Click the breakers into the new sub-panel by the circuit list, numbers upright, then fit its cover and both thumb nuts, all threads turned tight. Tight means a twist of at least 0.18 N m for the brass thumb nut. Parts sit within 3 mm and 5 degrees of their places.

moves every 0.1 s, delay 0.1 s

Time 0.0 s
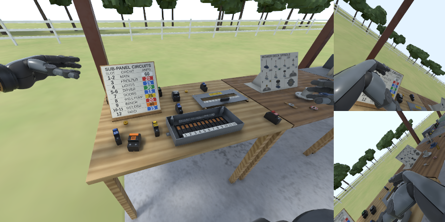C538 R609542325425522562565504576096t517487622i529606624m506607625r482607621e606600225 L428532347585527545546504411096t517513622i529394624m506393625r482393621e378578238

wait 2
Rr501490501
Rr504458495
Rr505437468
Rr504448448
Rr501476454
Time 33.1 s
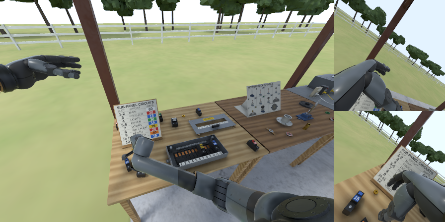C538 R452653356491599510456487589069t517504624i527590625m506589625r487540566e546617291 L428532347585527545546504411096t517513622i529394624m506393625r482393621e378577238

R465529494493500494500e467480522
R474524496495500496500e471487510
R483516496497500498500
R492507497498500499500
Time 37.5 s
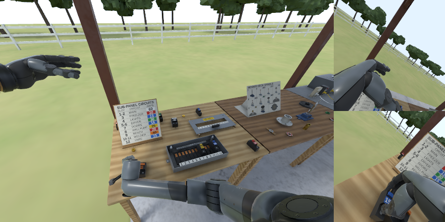C538 R447673335500600500454500589034t516519623i526569625m506569625r487541559e546619287 L428532347585527545546504411096t517513622i529394624m506393625r482393621e378577238

R503460501t504534489m500482493r500501499e504495509
R507462503e505496508
R518472507500502500500e513498505
R531482512500503500500t505533490r500501499
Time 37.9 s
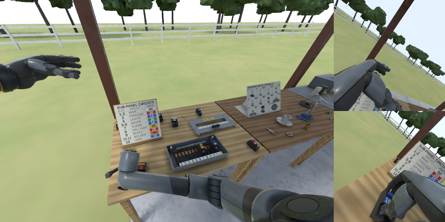C538 R450654336500600500454500589034t516519623i526569625m506569625r487541558e550617291 L428532347585527545546504411096t517513622i529394624m506393625r482393621e379577238

R542492517500503499500
R548497519500504499500
R551500520500505500500
R551500520500504500500e539494495
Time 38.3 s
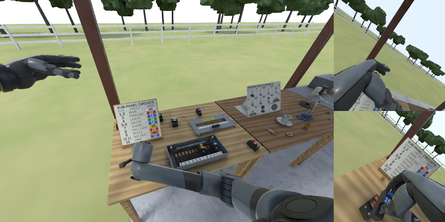C538 R466652342500600500459500591034t517519624i526569625m506569625r487542557e561617290 L428532347585527545546504411096t517513622i529394624m506393625r482393621e378577238

R550499520500504500500e538492495
R550499520500504500500e535491493
R551500520500504499500e533490492
R550500520500505499500e532489492
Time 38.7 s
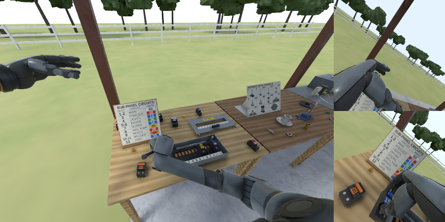C538 R490652352500600500465500594034t517519624i526569625m506569625r487542557e581613286 L428532347585527545546504411096t517513622i529394624m506393625r482393621e378577238

R550500520500505500500
R550501521500504500500
R550503521500503500500
R550504520500502500500
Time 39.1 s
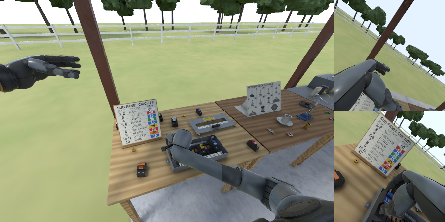C538 R512652361500600500471500596034t518519624i526569625m506569625r487542557e593608281 L428532347585527545546504411096t517513622i529394624m506393625r482393621e378577238

R548506519500502500500t502534489r500501500
R545507518
R536507514e515487496
R524505509e510490498
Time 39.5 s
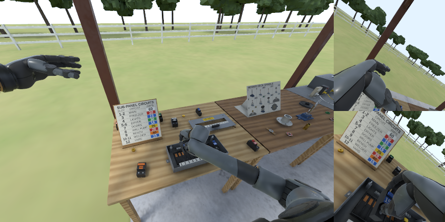C538 R530655368500600500473500596033t517519623i526569625m506569625r486543557e599603279 L428532347585527545546504411096t517513622i529394624m506393625r482393621e378577238

R512502504
R503500501
hold
hold
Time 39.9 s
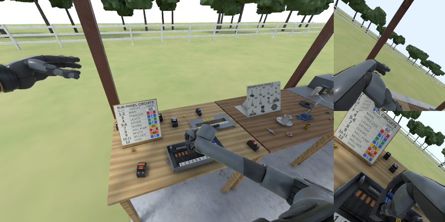C538 R537656370500600500473500596033t516519623i526569625m506569625r486543557e602601278 L428533347585527545546504411096t517513622i529394624m506393625r482393621e378578237

R498506501501499498500
R497514502502498497500
R498521501
R500526500500500499500
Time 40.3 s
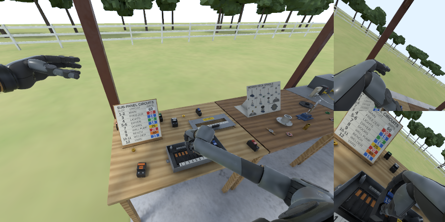C538 R536660371503600502472499596033t516519623i526569625m506569625r486543557e600603278 L428533347585527545546504411096t517513622i529394624m506393625r482393621e378578238

R500528499
R500526500
R500520500t504533490
R500515499
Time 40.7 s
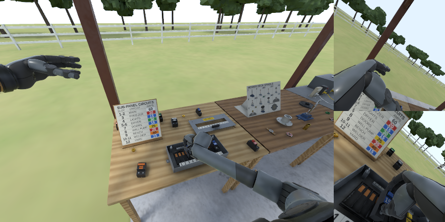C538 R536671371503600501472500596033t516519623i526569625m506569625r486543557e597606277 L428533347585527545546504411096t517513622i529394624m506393625r482393621e378578238

R500511500
R500509500
R500510500 L500500500
R501513500
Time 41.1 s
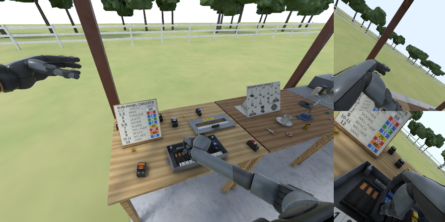C537 R536675372503600502472499596034t516519623i526569624m506569625r486543557e595608278 L428532347585527546546504411096t517513622i529394624m506393625r482393621e378578238

R501516500
R502517500
R501514500
R501510500
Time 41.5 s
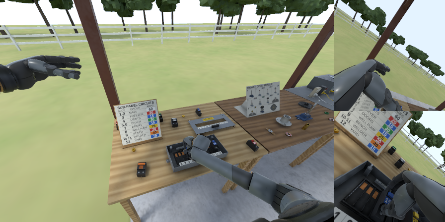C537 R536676373503600502472499596034t516518623i525568624m506568624r486543557e595609279 L428532347585527546546504411096t517513622i529394624m506393625r482393621e379578239

R501505500
R501502500
R501499500
R500497499
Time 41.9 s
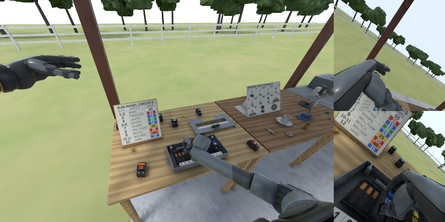C538 R536675371503600501472500596034t516518623i525568624m506568624r486543557e595608277 L428532347585527545546504411096t517513622i529394624m506393625r482393621e378578238

hold
hold
hold
R499499500t502526494i499488497m500487496
R499498500t501509499i500496499m500495499
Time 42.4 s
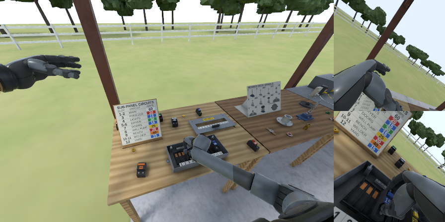C538 R536675371503600501472500596034t516518623i526569624m506569625r486543557e595608277 L428532347585527545546504411096t517513622i529394624m506393625r482393621e378577237

R499490500500500499500t500499500i500501500m500501500
R499480500t500499500i500501500e508491504
R497467499501500501500t500498500i500501500m500501499
R493465495503501502500t500497500i501505500m500507500r500499502
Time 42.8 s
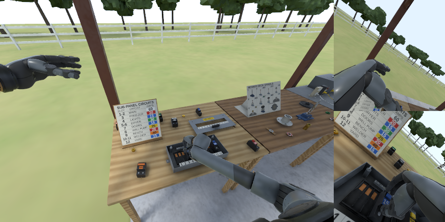C538 R536671371504600501472500596036t516517623i526570624m506569625r486543557e597606277 L428533347585527545546504411096t517513622i529394623m506393625r482393621e378577237

R482472491507502503500t500493500i501511500m500512500r500499505
R472481487511504505500t500489500i501515500m500516500r500499505
R463489483514505506500t501489500i501514500m500514500r500499505
R458494481515505507500t501493500i501509500r500499505
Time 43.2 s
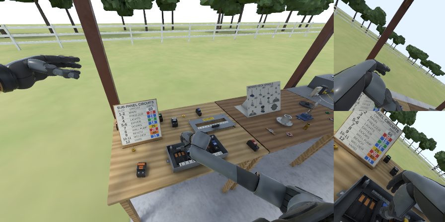C538 R527658368498599514476486596058t516509624i527583625m506583625r487542561e595611271 L428532347585527545546504411096t517513622i529394624m506393625r482393621e378577238

R453496480513506508500r500499504e470528476
R450497479509506508500r500499503e466525482
R449500480504506507500e463521489
R450502481499506506500
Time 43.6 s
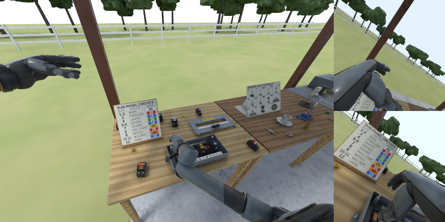C537 R509656361490595530486469594069t517504624i527589625m506589625r487541566e585619264 L428532347585527545546504411096t517513622i529394624m506393625r482393621e378577238

R452503483495505504500
R457503485492504501500
R468503489491503499500
R476503492492503498500
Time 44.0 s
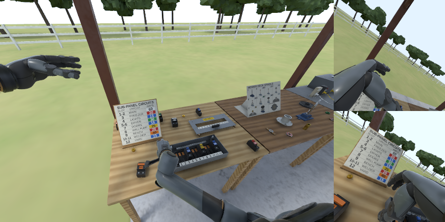C538 R487657353487596524496476597069t517504624i527589625m506589625r487540567e565626265 L428533347585527545546504411096t517513622i529394624m506393625r482393621e379577238

R475506492491503497500
R468509490490502496500e471498520
R461514487489501494500e474492533
R460518487490501494500e474488538
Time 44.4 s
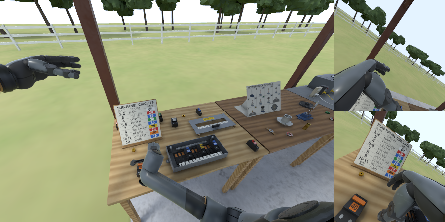C537 R474660348493599511499489599069t517504624i527589625m506589625r487540567e553625273 L428532347585527546546504411096t517513622i529394624m506393625r482393621e378577238

R468516490492501495500e478488531
R478512493495500496500e484490521
R490506496e492495510
R498501498499500500500e498499503
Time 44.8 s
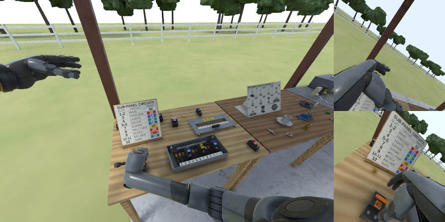C538 R463666344500600501499499600069t517504624i527589625m506589625r487540567e547621282 L428533347585527545546504411096t517513622i529394624m506393625r482393621e379577237

hold
hold
R500504500t500503500i500497500m500497500
R500508500t500505500i500495500m500495500e504497505
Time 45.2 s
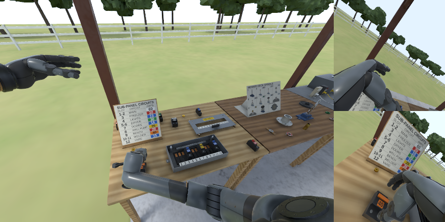C538 R462666344500600500499500600069t517504624i527589625m506589625r487540567e545621283 L428532347585527545546504411096t517513622i529394624m506393625r482393621e378577238

R500513500500500501500t500505500m500495500e506495509
R501516500t500505500i500495500m500495500e504497506
R501516500t500505500i500495500m500495500
R501514500t500505500i500495500m500495500
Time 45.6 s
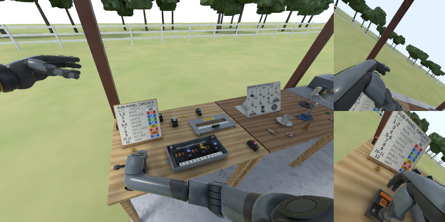C538 R462673343500600500499500600057t517509624i527583625m506583625r487540567e547620285 L428533347585527545546504411096t517513622i529394624m506393625r482393621e378577238

R500511499t500504500i500495500m500495500
R500508499t500504500i500495500m500495500
R500504500t500504500i500495500m500495500
R500502500t499504500i500495500m500495500
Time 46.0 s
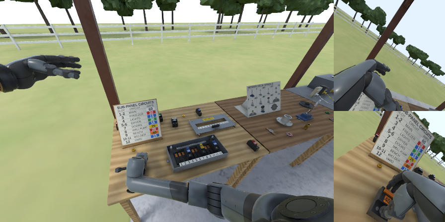C538 R462677343500600500499500600046t517514624i526577625m506577625r487540567e547620284 L428532347585527545546504411096t517513622i529394624m506393625r482393621e379577238

Rt499504500i500495500m500495500
R500500500t500504500i500495500m500495500
Rt500504500i500501500m500500499
Rt501506499i500497499m500497499
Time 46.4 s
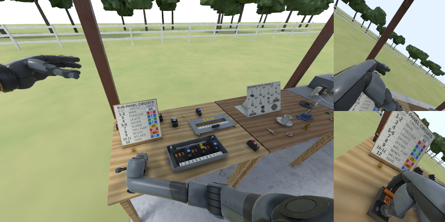C538 R462677344500600500499500600038t517518624i526572625m506572625r487540567e546620284 L428532347585527545546504411096t517513622i529394624m506393625r482393621e378577238

Rt502518496i499492498m500492497r500500498
R500499500t503528492i499485496m500485495r500500497
Rt503531491i499483496m500484495
Rt503531491i499482496m500483495r500500497
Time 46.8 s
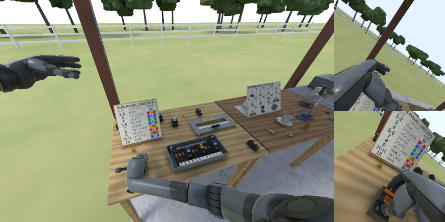C538 R462677343500600500499500600034t517521623i526571624m506571624r487540564e547620284 L428532347585527545546504411096t517513622i529394624m506393625r482393621e378577237

Rr500500497
R500498499t503532490
Rr500500497
R500497500
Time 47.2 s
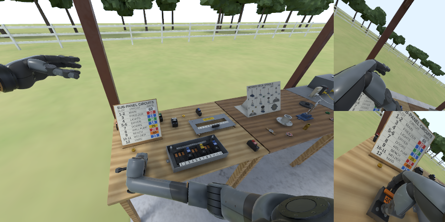C538 R462677343500600500499500600034t516520623i526570625m506570625r487540561e547620284 L428532347585527545546504411096t517513622i529394624m506393625r482393621e378577238

R500490500
R500480500r500501498
R501470500
R503462501
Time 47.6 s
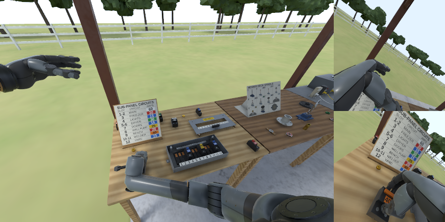C538 R462669343500600500499500600034t516520623i526570625m506571625r487541558e547620285 L428532347585527545546504411096t517513622i529394624m506393625r482393621e378577237

R508460502500499500500r500501499
R516462505500498500500
R528471510499498500500
R539481514499497500500
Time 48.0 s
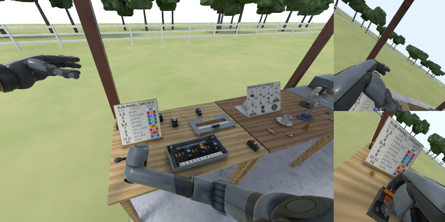C538 R469654346499600500497500600034t516520623i526570625m506571625r487542557e553620286 L428533347585527545546504411096t517513622i529394624m506393625r482393621e379577238

R547491515500496500500
R550496516501496500500
R551499517500496499500
R550499517500496499500
